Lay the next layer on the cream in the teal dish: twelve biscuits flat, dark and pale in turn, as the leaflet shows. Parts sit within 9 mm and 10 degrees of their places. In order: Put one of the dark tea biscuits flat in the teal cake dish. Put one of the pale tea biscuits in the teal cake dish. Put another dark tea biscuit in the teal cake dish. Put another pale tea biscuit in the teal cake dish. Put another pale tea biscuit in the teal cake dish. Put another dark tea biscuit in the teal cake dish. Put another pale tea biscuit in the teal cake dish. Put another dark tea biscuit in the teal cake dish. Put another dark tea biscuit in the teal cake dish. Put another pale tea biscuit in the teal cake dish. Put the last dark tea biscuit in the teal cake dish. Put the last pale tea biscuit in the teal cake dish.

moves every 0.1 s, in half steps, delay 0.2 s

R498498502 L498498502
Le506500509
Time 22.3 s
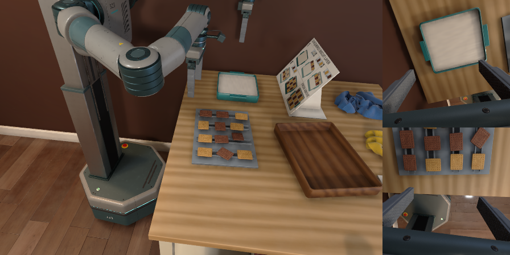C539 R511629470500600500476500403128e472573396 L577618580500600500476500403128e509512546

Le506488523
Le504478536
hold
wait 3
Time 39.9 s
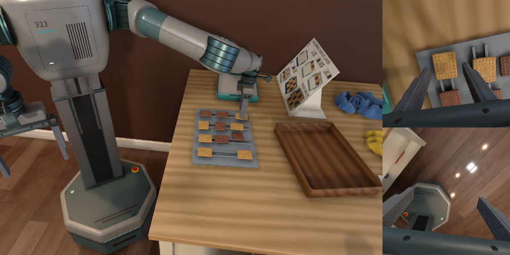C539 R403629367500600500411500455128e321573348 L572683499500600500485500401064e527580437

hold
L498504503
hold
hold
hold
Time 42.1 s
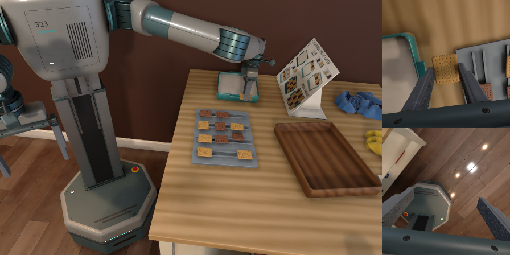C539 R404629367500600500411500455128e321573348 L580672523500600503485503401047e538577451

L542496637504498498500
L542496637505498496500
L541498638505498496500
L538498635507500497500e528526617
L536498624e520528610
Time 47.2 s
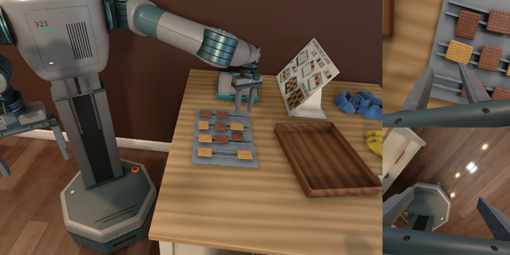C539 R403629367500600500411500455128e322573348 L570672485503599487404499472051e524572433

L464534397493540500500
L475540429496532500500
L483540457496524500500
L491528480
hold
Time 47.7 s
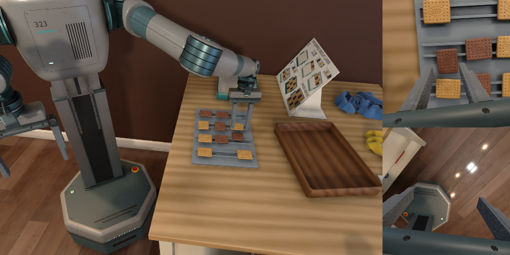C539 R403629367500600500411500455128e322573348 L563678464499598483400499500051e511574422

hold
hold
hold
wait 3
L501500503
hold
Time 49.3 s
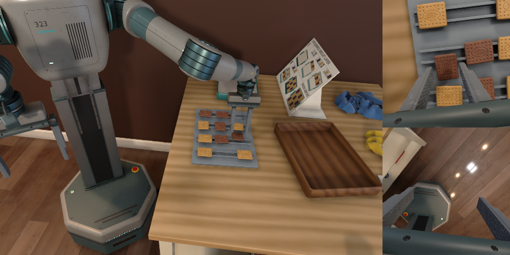C539 R403629367500600500411500455128e321573348 L562681463499598481400500505061e510577421

L499530502494502499500
L497522501
hold
hold
L499500502
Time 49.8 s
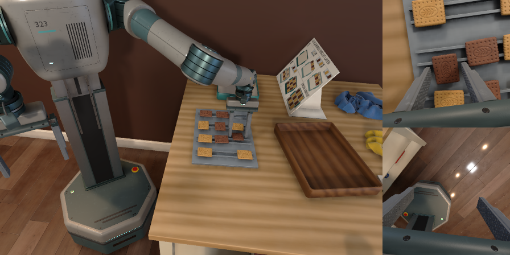C539 R403629367500600500411500455128e321573348 L562688463499597478400500506060e512581423

hold
hold
L499502502
L498504499
hold
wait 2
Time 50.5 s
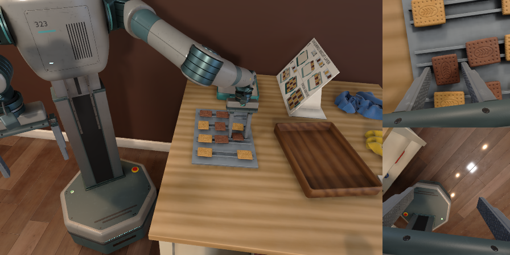C539 R403629367500600500411500455128e321573348 L562689462499597477400500506060e512582423

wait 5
L498498499500500500484
hold
hold
hold
L497492501500498500496
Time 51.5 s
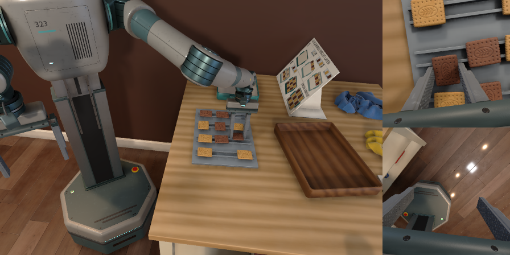C539 R403629367500600500411500455128e322573348 L562689462499598478400500506047e512582423

L497478501
L500458504500490500500
L503438514502482501500
L512428535503470502500
L520426563507460504500
L530434590508454502500
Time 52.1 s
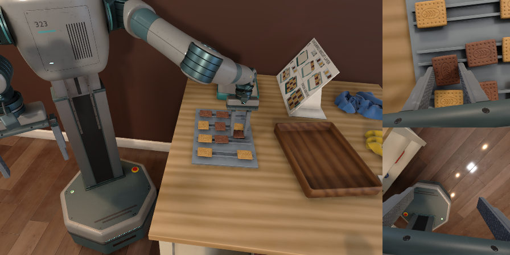C539 R403629367500600500411500455128e321573348 L562684463500598478400500502047e512578423

L535452609510450503500
L540470620510450503500
L542484625510448503500
L542492628510448503500
L540496629508448502500
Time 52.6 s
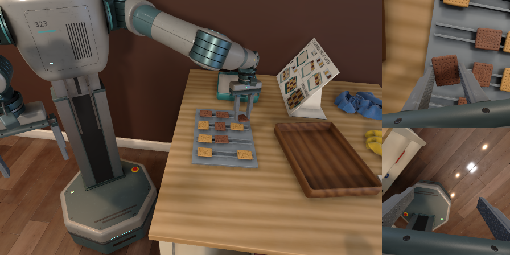C539 R403629367500600500411500455128e321573348 L568673478503599483404499473047e519571428

L539498630509448501500
L540498629509448501500
L540498629511448502500
L540498629510450503500
L540498629510450503500
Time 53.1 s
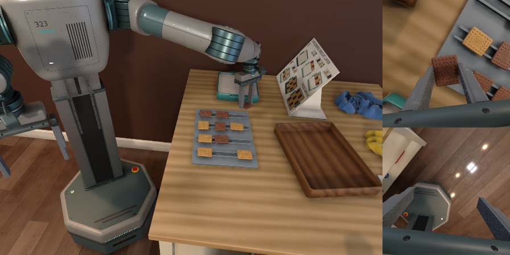C539 R404629367500600500411500455128e321573348 L576672503506599491419499442047e532573442

L539496630511450502500
L539496630511448502500
L539496630509448501500
L537498629509448501500
L538498628509448501500
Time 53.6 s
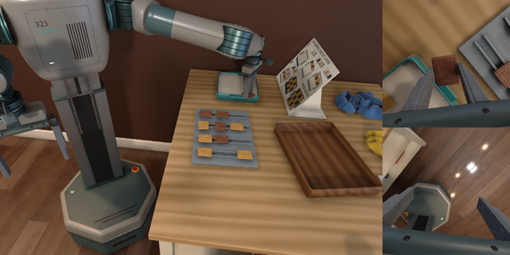C539 R404629367500600500411500455128e321573348 L584672527505600499443502418047e542577459

L535498621509452501500
L532498610509456501500
L525500592506464501500
L519500570506472501500
L512500547504480500500
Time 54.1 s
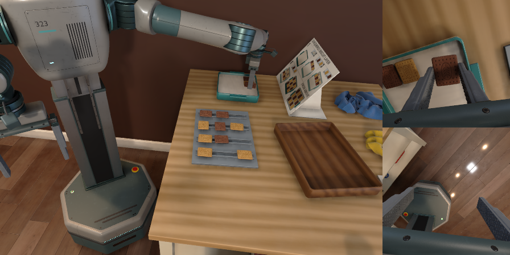C539 R404629367500600500411500455128e321573348 L592673551502600506473506404047e549581477

hold
L502498513
hold
hold
L497498501
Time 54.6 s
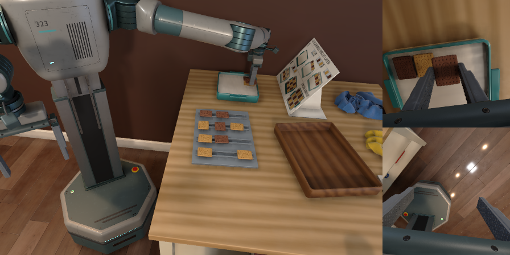C539 R404629367500600500411500455128e321573348 L595673560501600509486509401047e551583485

hold
L497504501
L497514501
L497526501
L496538502
L496540502
L496538502499502497500
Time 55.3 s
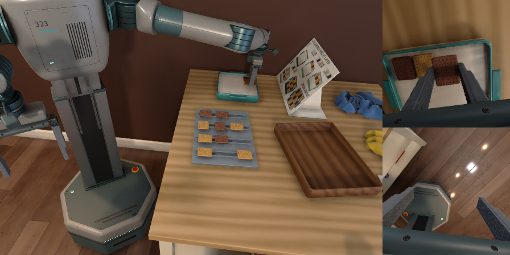C539 R404629367500600500411500455128e321573348 L595675560501600509486509401047e551584486

L497528501
L497520501
L497512501500500500500
hold
hold
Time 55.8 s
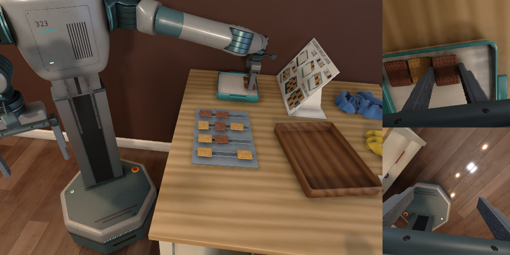C539 R404629367500600500411500455128e321573348 L595682561502600509485509401047e550587487

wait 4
L496496502
hold
hold
hold
L497496501500500500510
L497496501500500500504
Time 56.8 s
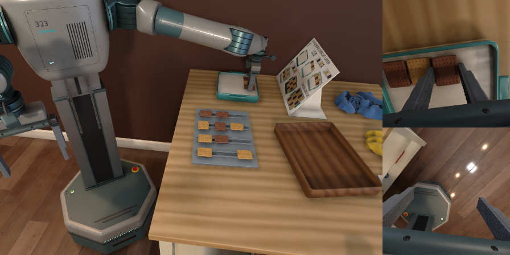C539 R404629367500600500411500455128e321573348 L595683561501600509486509401047e550588488

L497494501
L497484501
L497470498
L492452479
L487442455498500499500
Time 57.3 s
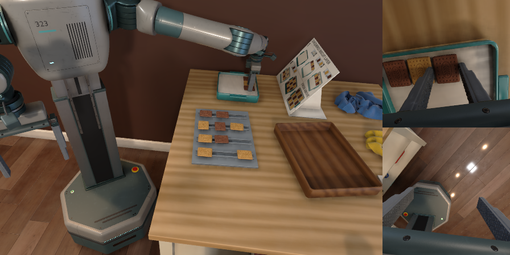C539 R404629367500600500411500455128e321573348 L595682561501600509486509401051e550588488

L478446419
L472456390497498501500
L467472368497498501500e464476381
L466484358497498501500e454486375
L463492355497498501500
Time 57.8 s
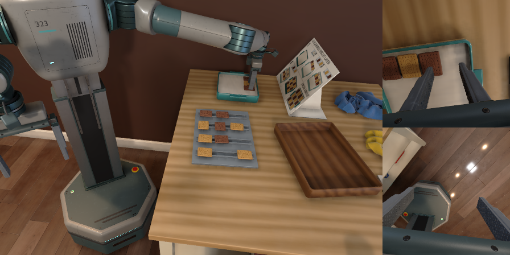C539 R404629367500600500411500455128e321573348 L592673548502600508486508401051e549581477

L462496354496498502500
L462496354
L462498354496498502500
L462498354
L462498354496498500500
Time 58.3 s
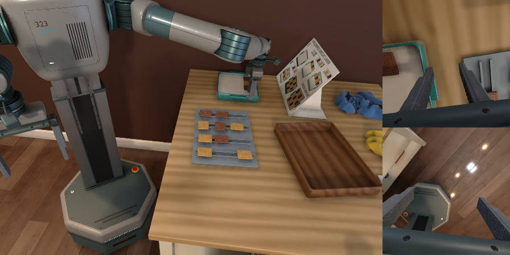C539 R404629367500600500411500455128e322573348 L585672520501600506487506401051e539578453

L462498354496498500500
L462496354
L463496355496498502500
L463498355
L463498355496498502500
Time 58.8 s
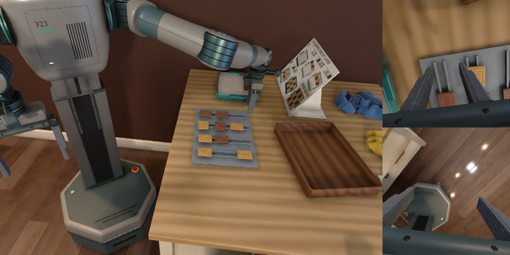C539 R404629367500600500411500455128e322573348 L578672492501600504489504401051e525574434

L464498353
L463498355496498500500
L462498354
L462502354496498500500
L464508357
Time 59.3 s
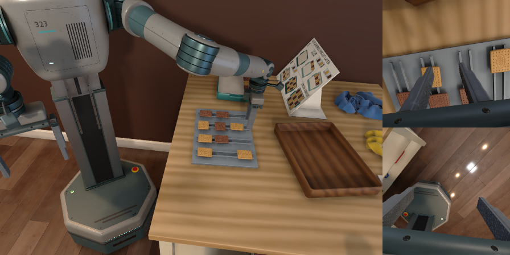C539 R403629367500600500411500455128e322573348 L572672464501600503490503401051e508572419

L468520371
L472530390497498501500
L481536423
L488538453
L494528478497500501500
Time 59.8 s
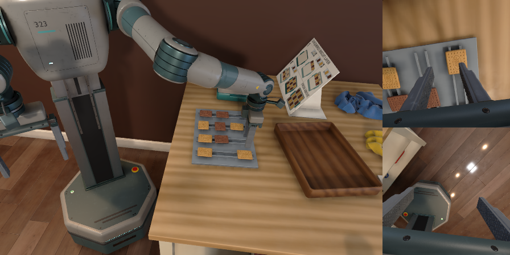C539 R403629367500600500411500455128e322573348 L565675438500600501491501400051e493572411

hold
hold
hold
hold
hold
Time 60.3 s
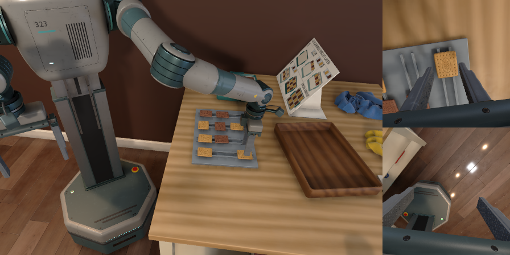C539 R403629367500600500411500455128e321573348 L564680434500600500491500400051e491575410

L499498502
hold
L501498503
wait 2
L499514502498500499513
L499528502
L499538502
L499536502
L499530502
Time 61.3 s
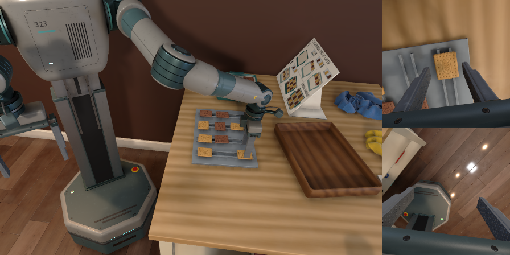C539 R403629367500600500411500455128e321573348 L565682434500600500491500400064e492577410

L499522502
hold
hold
hold
hold
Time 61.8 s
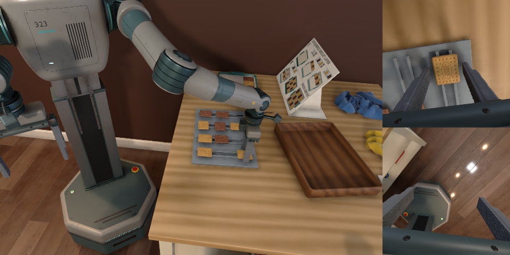C539 R403629367500600500411500455128e321573348 L565687434500600500491500400064e493581411

L499498502500500500480
hold
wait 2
L499492502
L499478502
L501458510e501472498
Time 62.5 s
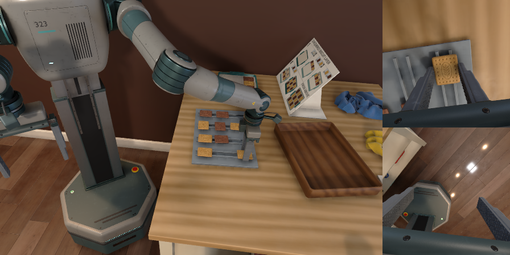C539 R403629367500600500411500455128e321573348 L565688434500600500491500400047e493581411

L504436521e507458500
L511428548502500501500e516454505
L518430583504500500500e531460514
L527444611504502500500e548472524
L531462631e566482535
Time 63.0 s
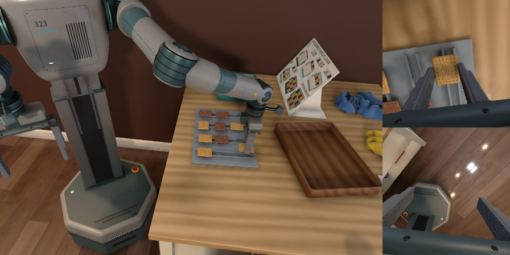C539 R403630367500600500411500455128e321573348 L566678437501600500491500400047e493575411

L532480641
L532490645504502500500
L534494646
L533496648504502500500
L534498646504502500500
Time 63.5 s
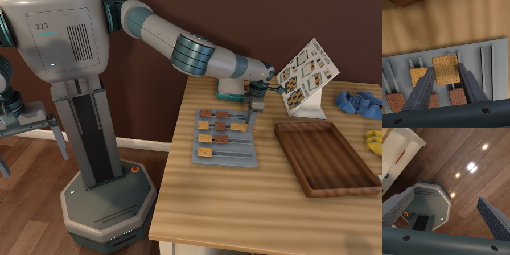C539 R403629367500600500411500455128e322574348 L572672462500600502490502401047e505571417

L534498646
L534498646503502499500
L533498648504502498500
L533498648504502498500
L534498646505502499500
